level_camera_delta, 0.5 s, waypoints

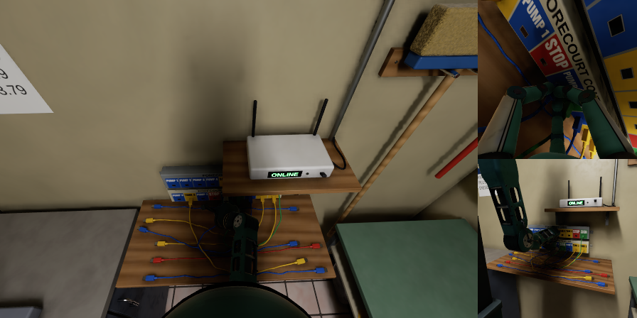R -54 764 471, -7 50 86, 85 -42 31, 6, tips 0 -15 151, 1 1 149, -15 9 151. Base. Camera 1733, 0 73 69, 100 0 0

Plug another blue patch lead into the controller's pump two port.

R500508482516501501510t500496499i506503501m496502500 B500500500
